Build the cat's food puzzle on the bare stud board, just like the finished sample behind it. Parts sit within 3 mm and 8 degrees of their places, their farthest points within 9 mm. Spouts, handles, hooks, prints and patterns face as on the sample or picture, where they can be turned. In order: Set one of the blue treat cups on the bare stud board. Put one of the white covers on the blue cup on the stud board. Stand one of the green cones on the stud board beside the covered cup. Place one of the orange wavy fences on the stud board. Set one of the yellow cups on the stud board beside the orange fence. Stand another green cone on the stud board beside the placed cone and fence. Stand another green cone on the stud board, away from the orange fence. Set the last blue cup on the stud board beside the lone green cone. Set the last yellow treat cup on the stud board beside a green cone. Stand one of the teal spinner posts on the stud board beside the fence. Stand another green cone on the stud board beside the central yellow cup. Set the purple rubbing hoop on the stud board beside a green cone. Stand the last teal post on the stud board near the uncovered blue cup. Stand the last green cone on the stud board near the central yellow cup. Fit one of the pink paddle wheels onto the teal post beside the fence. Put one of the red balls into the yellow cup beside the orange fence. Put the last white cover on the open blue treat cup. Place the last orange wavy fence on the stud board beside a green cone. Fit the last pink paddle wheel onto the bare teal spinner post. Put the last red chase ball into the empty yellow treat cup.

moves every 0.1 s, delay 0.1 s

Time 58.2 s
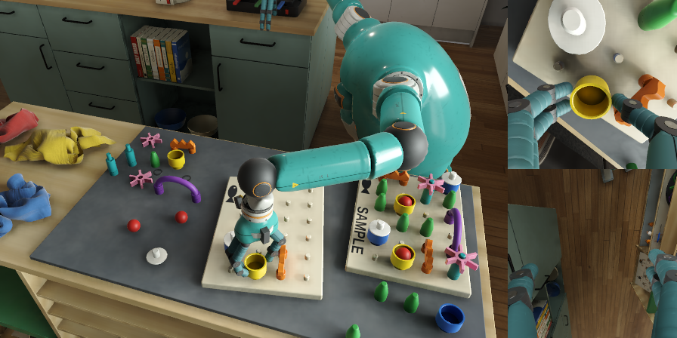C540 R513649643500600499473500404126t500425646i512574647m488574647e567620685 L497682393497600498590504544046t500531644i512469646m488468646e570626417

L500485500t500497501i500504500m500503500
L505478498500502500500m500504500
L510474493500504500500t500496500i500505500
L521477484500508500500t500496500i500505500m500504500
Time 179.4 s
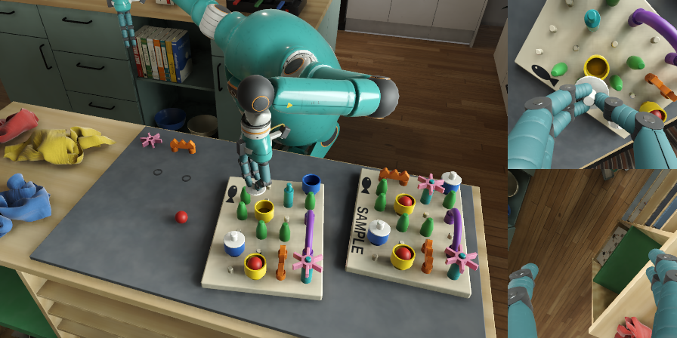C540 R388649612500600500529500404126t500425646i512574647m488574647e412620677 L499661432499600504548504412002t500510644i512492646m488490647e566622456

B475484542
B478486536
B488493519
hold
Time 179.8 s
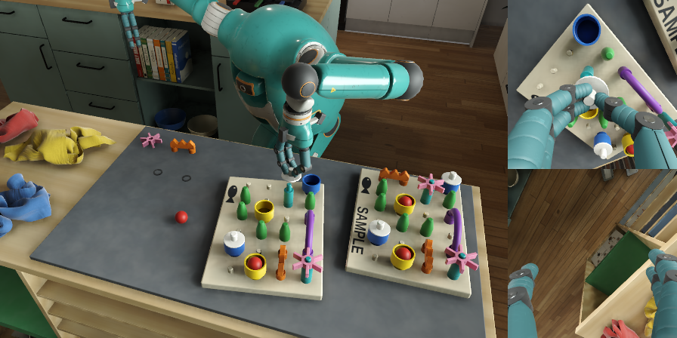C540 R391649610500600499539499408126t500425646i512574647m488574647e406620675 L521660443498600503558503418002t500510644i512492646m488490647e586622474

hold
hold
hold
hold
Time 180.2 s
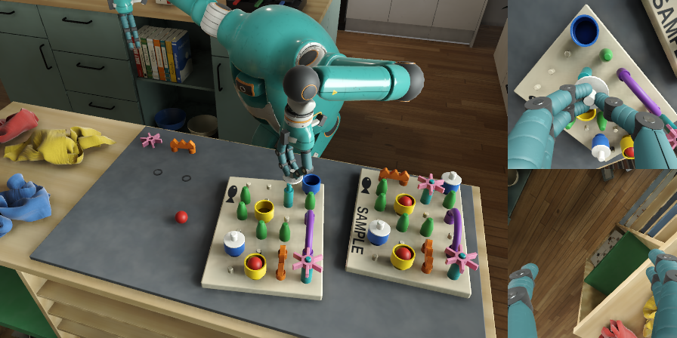C540 R391649608500600500539500408126t500425646i512574647m488574647e407620675 L520660441498600503557504418002t500510644i512492646m488490647e585622473

hold
hold
hold
hold
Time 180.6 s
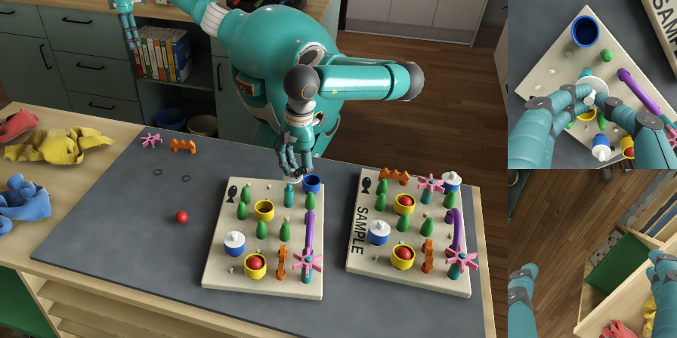C540 R391649608500600500539500408126t500425646i512574647m488574647e407620675 L520660441498600503557504418002t500510644i512492646m488490647e585622473

L504501505500502500500
L510503510500503501500
L516504516500505501500
L520505521501507502500
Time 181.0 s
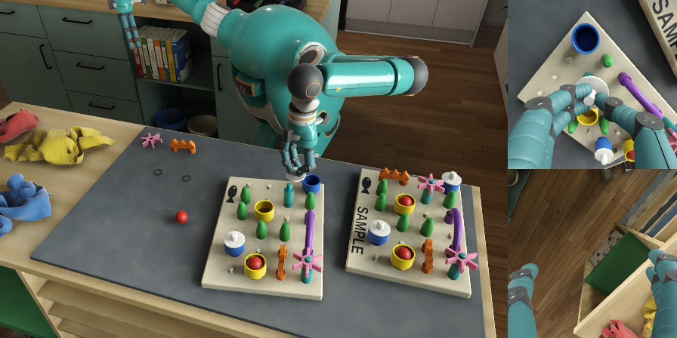C540 R391649608500600500539500408126t500425646i512574647m488574647e407620675 L524662445498600503554504416002t500510644i512492646m488490647e590618479

L522510524501508502500
L523515524501508502500
L517517518501506501500
L509517510501503501500
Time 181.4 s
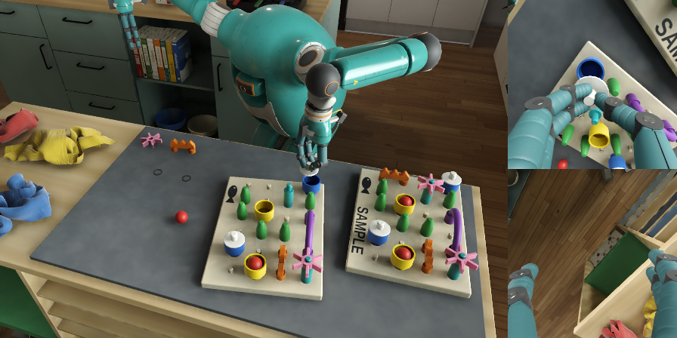C540 R391649608500600500539499408126t500425646i512574647m488574647e407620675 L532667454496600505545506411002t500510644i512492646m488490647e597612489

L503513503
L501508501
L501504500
hold
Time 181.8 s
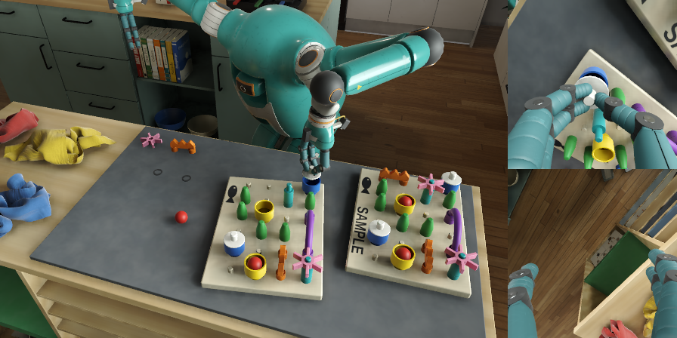C540 R391649608500600500539500408126t500425646i512574647m488574647e407620675 L534672456495600505543507410002t500510644i512492646m488490647e600610493

hold
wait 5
L501504499501500501500
L502507499502500502500
L502505499
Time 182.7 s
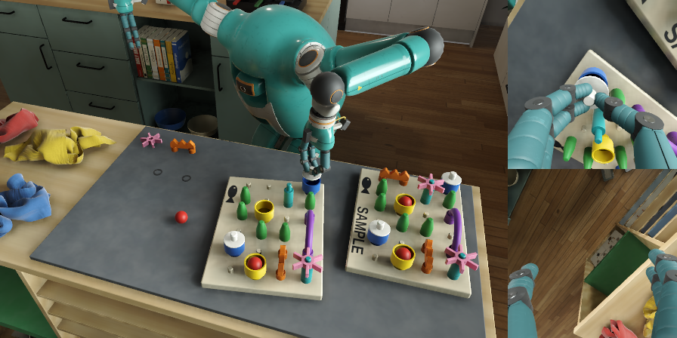C540 R391649608500600500539500408126t500425646i512574647m488574647e407620675 L534672456495600506543508410002t500510644i512492646m488490647e600610493

L500503500
L499503500
L500505500
L500505500
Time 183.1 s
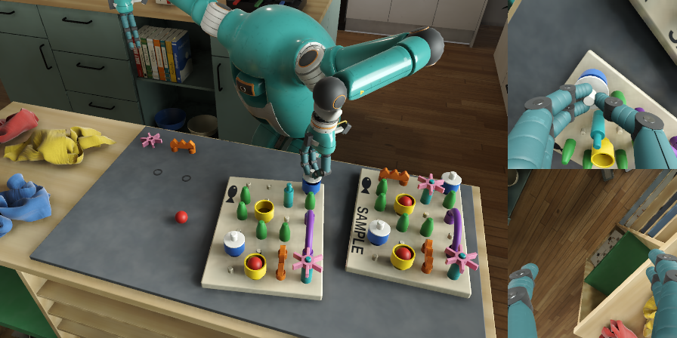C540 R391649608500600500539500408126t500425646i512574647m488574647e407620675 L534674455494600507543509410002t500510644i512492646m488490647e600610493

L500505500
L500504500
L500503500
hold
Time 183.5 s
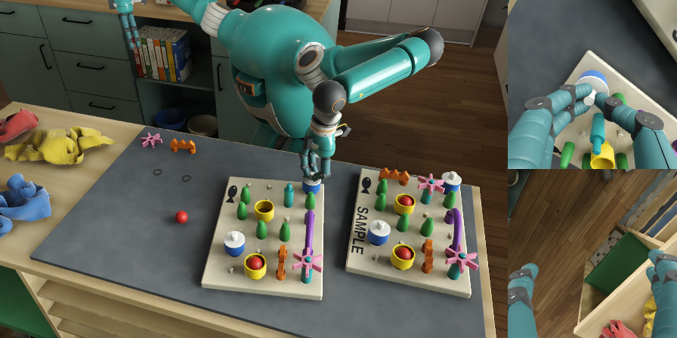C540 R391649608500600500539500408126t500425646i512574647m488574647e407620675 L534676455494600507543509410002t500510644i512492646m488490647e600610493

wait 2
Lt500477487i500518491m500521490
L500499500t500489494i500508496m500510495
L500498500t500503500i500495500m500497499
Lt500508501i500491501m500493500
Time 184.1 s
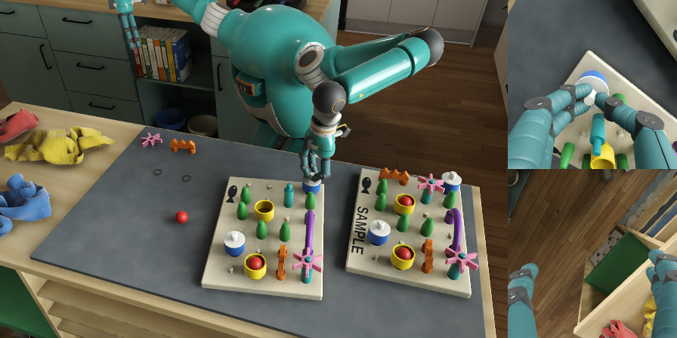C540 R391649608500600500539500408126t500425646i512574647m488574647e407620675 L534676455494600507543509410004t500511645i512491646m488489647e600610493

Lt500509501i500491501m500493500
Li500492501m500493501
Lt500502500i500497500m500497500
Li500500499m500499500
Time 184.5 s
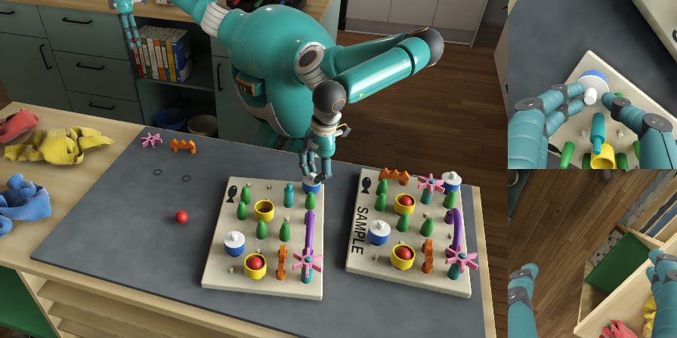C540 R391649608500600500539500408126t500425646i512574647m488574647e407620675 L534676455494600507543509410021t500519645i512481647m488481647e600610493

L500499500i500501500m500501500
L499492501500501500500i500501500
L496485503
L488481507500502500500
L478481512500504500500
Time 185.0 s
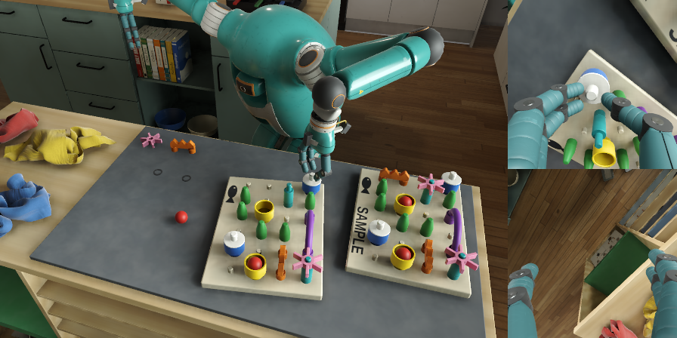C540 R391649608500600500539500408126t500425646i512574647m488574647e407620675 L533672456494600507542509410020t500519645i512482647m488482647e599611492

L466487519501507500500
L457494524501509500500
L453499527500510499500
L452502528500510499500
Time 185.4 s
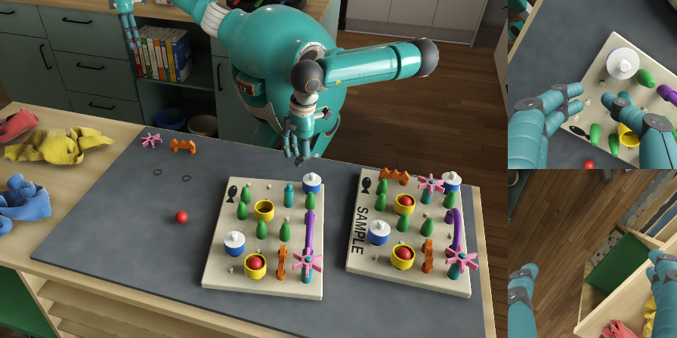C540 R391649608500600500539500408126t500425646i512574647m488574647e407620675 L520667464495600508534509406020t500519645i512482647m488482647e594615484

L451503528500510500500
L451503528500510500500e446532462
L451503529501510500500e440525470
L451503529501510500500
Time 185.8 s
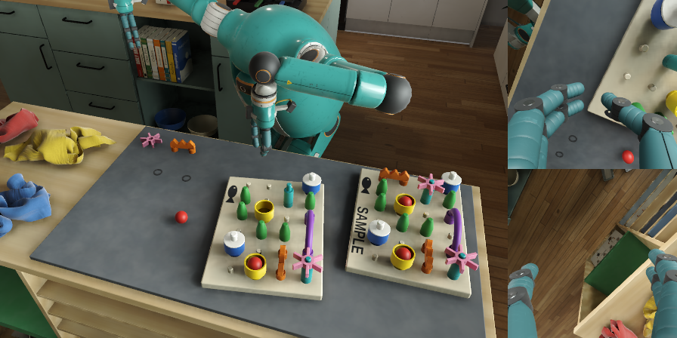C540 R391649608500600500539500408126t500425646i512574647m488574647e407620675 L497668477497600508518508402020t500519645i512482647m488482647e567630463

L451503529500510500500
L451503528500510500500e436508491
L451503529500510500500e439499499
L452502529500510500500t500502500i500498500m500498500e444493504
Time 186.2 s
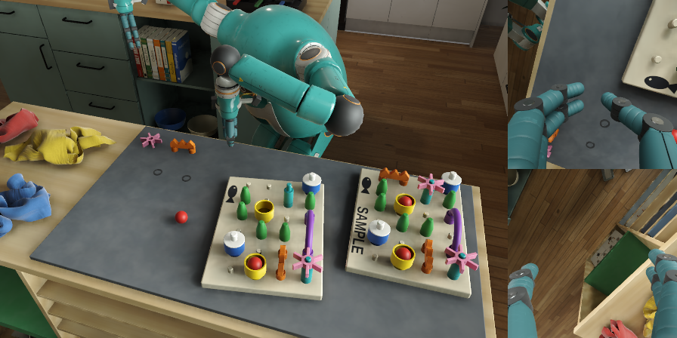C540 R391649608500600500539500408126t500425646i512574647m488574647e406620675 L476669490499600508503508400020t500519645i512482647m488482647e539635459

L452503528500510500500e444494509
L452503527500509500500t500501500e446499512
L455505526500509500500e451497515
L460508524500508501500e460493516
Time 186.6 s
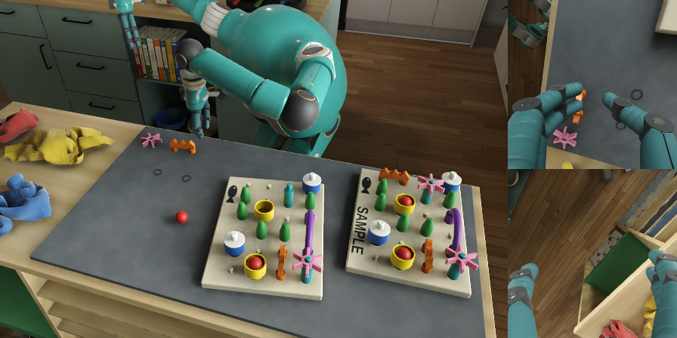C540 R391649608500600500539500408126t500425646i512574647m488574647e407620675 L455670502501600508489508401023t500521645i512481647m488480647e516633464

L469512518500506501500e471497513
L480517512500504501500
L490516506500502501500
L497512502
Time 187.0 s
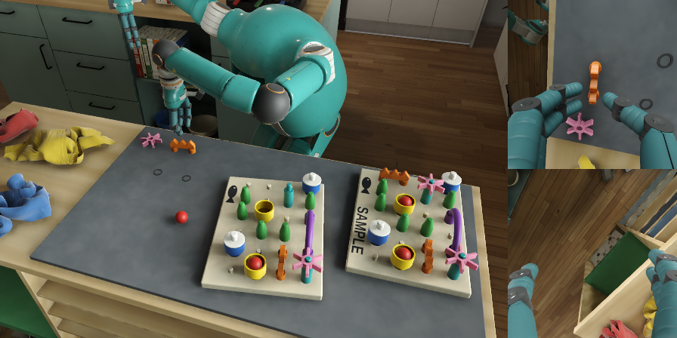C540 R391649608500600500539500408126t500425646i512574647m488574647e407620675 L444676509502600508480508402023t500521645i512480647m488480647e506634468

L499506500
hold
hold
hold
L501505500
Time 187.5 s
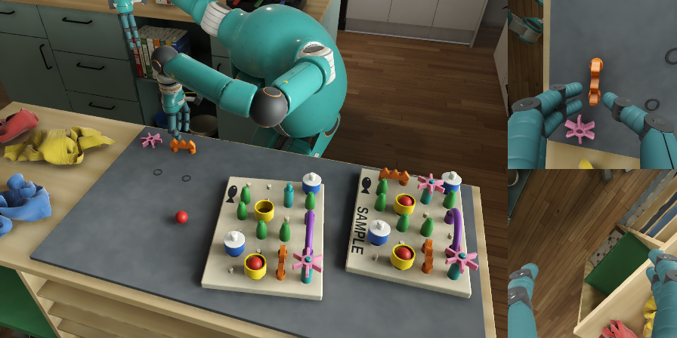C540 R391649608500600500539500408126t500425646i512574647m488574647e407620675 L443678509501600508480508402023t500521645i512480647m488480647e506635468

L502510500
L502516500499500499500
L501520500
L500519501
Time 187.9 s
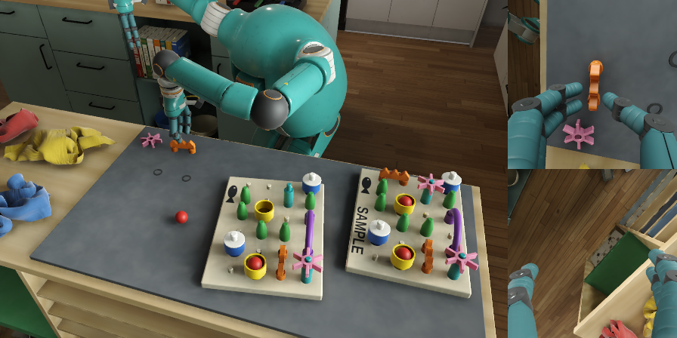C540 R391649608500600500539500408126t500425646i512574647m488574647e407620675 L444683509502600507480507402023t500521645i512480647m488480647e507638467

L500515500t500496500i500504500m500505500
L500510500i500505500
L500506500t500496500i500505500m500505500
L500503500t500496500i500505500m500505500
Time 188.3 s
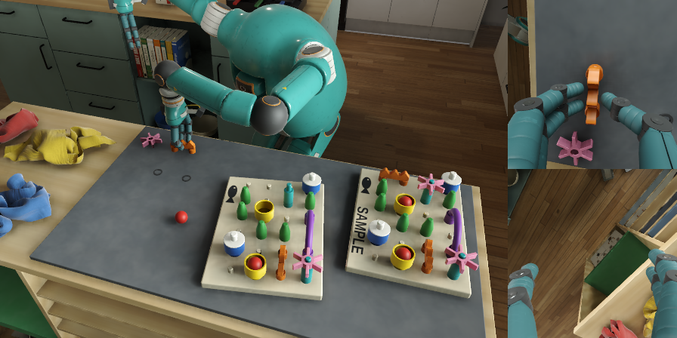C540 R391649608500600500539500408126t500425646i512574647m488574647e407620675 L444688509502600507480507402018t500518645i512483647m488483647e507640467

Lt500496500i500505500m500505500
Lt500496500i500505500m500505500
Lt500501500i500505500m500503500
Lt500490496i500508497m500508497
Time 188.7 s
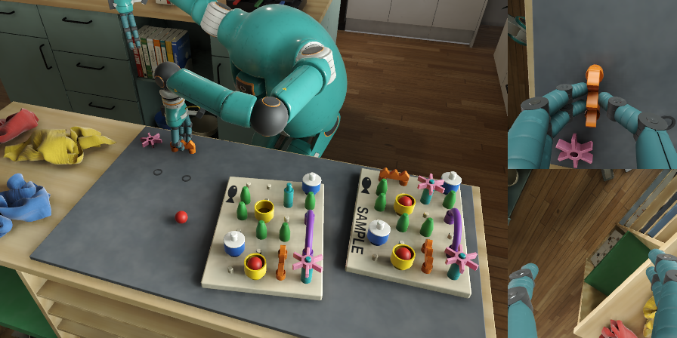C540 R391649608500600500539500408126t500425646i512574647m488574647e407620675 L444689509502600507480508402009t500514646i512488647m488488647e507641467

Lt500479489i500515492m500516492
L500499500t500471483i500520488m500521488
L501493499i500520489m500521489
L503485498t500473485
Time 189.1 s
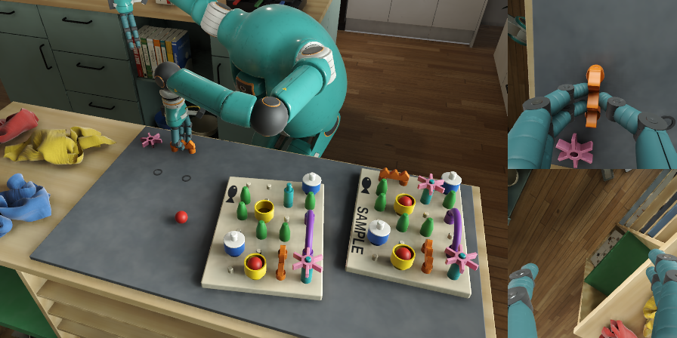C540 R391649608500600500539500408126t500425646i512574647m488574647e407620675 L444689509502600507480508402006t500513645i512490646m488490646e507641467

L509480493
L516478487i500521490
L526480479e529488489
L533485472500499500500e539488487
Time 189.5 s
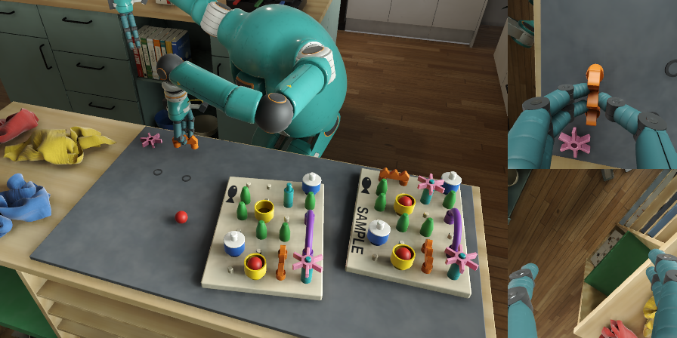C540 R391649608500600500539499408126t500425646i512574647m488574647e407620675 L449680505502600507480507402006t500512644i512490646m488490646e515636464

L538491468
L540494467500499499500
L541494467500499499500
L541494467500498499500
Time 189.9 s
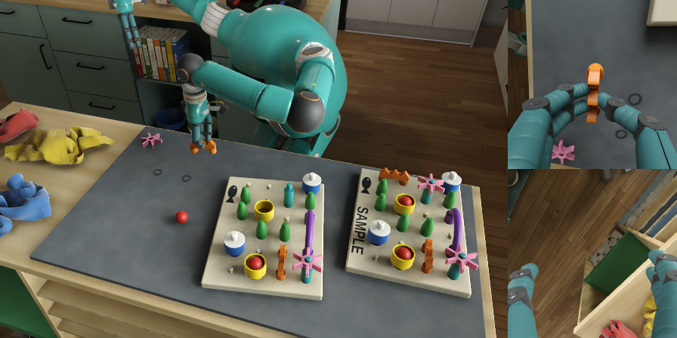C540 R391649608500600500539499408126t500425646i512574647m488574647e407620675 L465677491502600507482507402006t500512644i512490646m488490646e535633459

L541495466
L541495466500499499500
L540495466500499499500e548489507
L539495467
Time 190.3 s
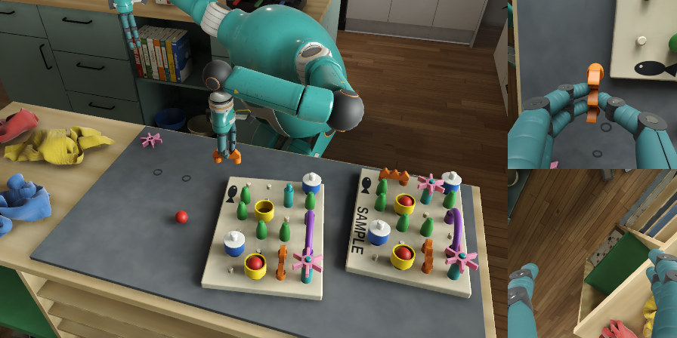C540 R391649608500600500539499408126t500425646i512574647m488574647e407620675 L483674476502600507484507402006t500512644i512490646m488490646e557630460

L537498470500499500500
L533504473
L523511481500499499500
L514515488
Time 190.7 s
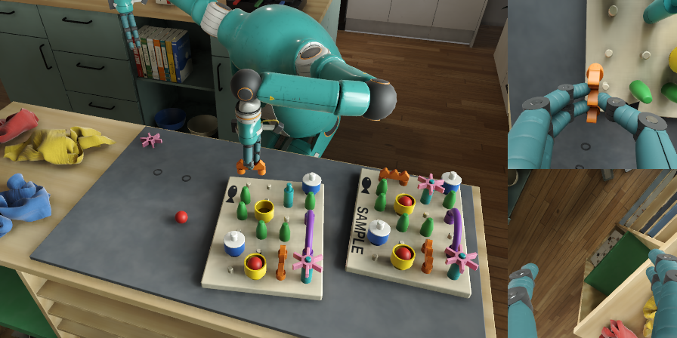C540 R391649608500600500539499408126t500425646i512574647m488574647e407620675 L498675464502600507485508401006t500512644i512490646m488490646e571628465

L506513495
L502508498499500500500
hold
hold
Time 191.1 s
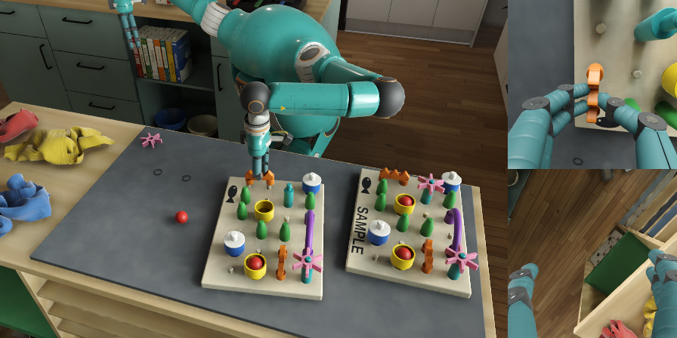C540 R391649608500600500539500408126t500425646i512574647m488574647e407620675 L500679462503600507486508401006t500512644i512490646m488490646e573628465

hold
L499503499500500502500
L498506499500500503500
L499508499
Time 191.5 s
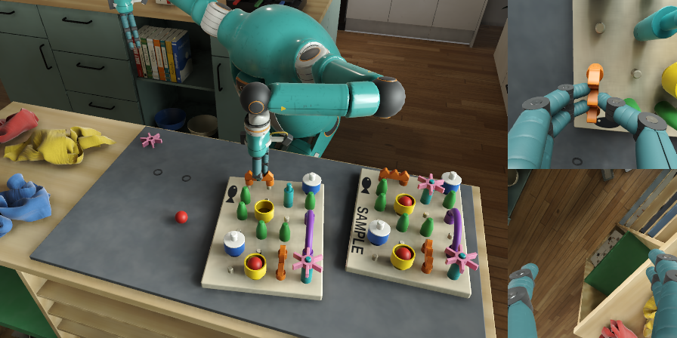C540 R391649608500600500539500408126t500425646i512574647m488574647e407620675 L500680462501600507486507401006t500512644i512490646m488490646e574628466

L499511500
L499516500
L499517500
L500514500
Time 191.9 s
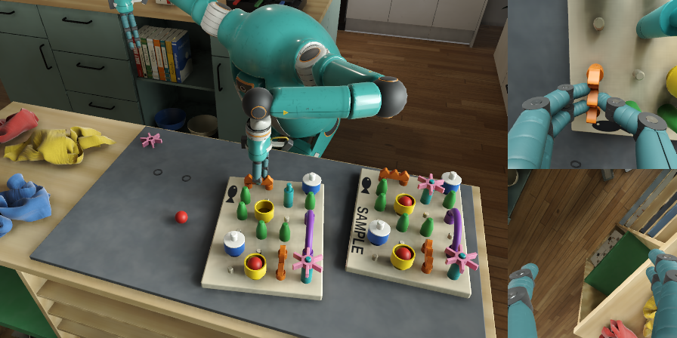C540 R391649609500600500539499408126t500425646i512574647m488574647e407620675 L500683461500600506486506401005t500512644i512489646m488490646e575628466

hold
hold
hold
L499506501t500480490i500517493m500517493
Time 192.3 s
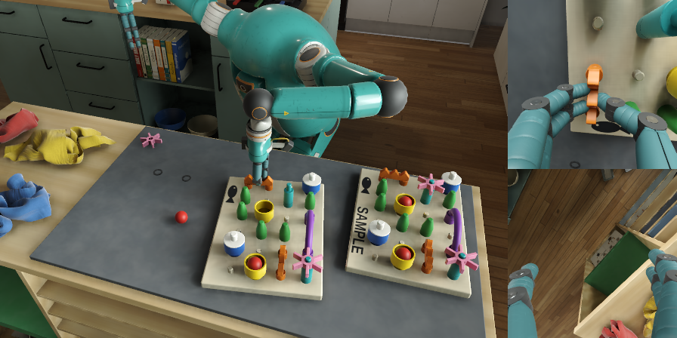C540 R391649609500600500539499408126t500425646i512574647m488574647e407620675 L500683461499600506486506401005t500512644i512489646m488489645e575628466

L499500501t500493497i500506498m500506498
L499499501t500501500i500499500m500499500
Lt500502500i500498500m500498500
Lt500502500i500497500m500497500
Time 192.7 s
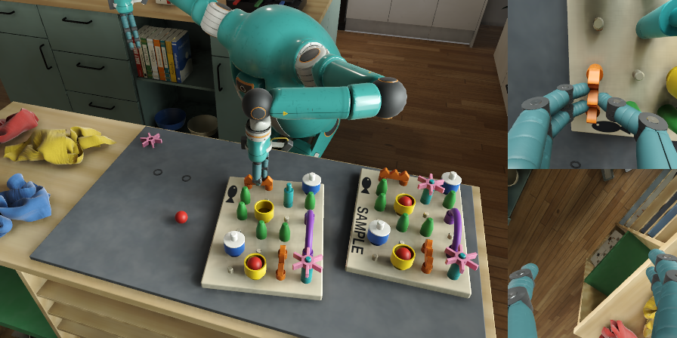C540 R391649608500600500539500408126t500425646i512574647m488574647e407620675 L500683461500600507486507401009t500514644i512488647m488488646e574628466

Lt500502500
L500500500m500498500
hold
L500498500i500497500m500498500
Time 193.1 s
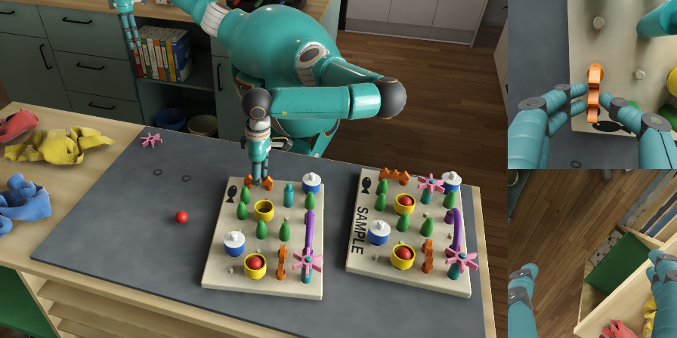C540 R391649608500600500539500408126t500425646i512574647m488574647e407620675 L499683462500600507486507401014t500516644i512486647m488486646e574628466

L499492500t500501500m500497500
L497485501t500502501
L492478505500499501500i500498500
L485475511500497500500t500505501i500495500m500495501
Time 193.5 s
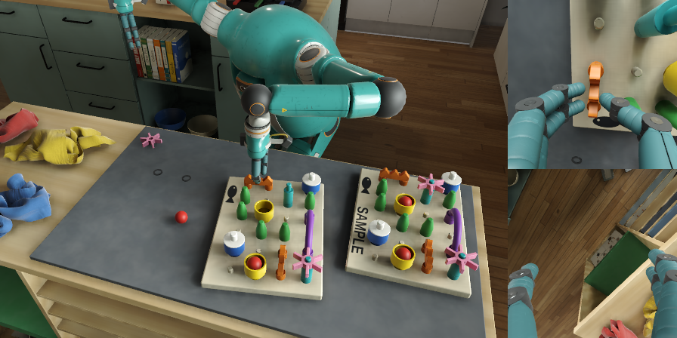C540 R391649608500600500539500408126t500425646i512574647m488574647e407620675 L499678462500600507486507401018t500518645i512483647m488483646e573628465

L474477518500495500500t500513500i500487500m500487500
L464483524499494500500t500518500i500482500m500482500e463501489
L458490528499493500500i500486500
L456497530499492499500
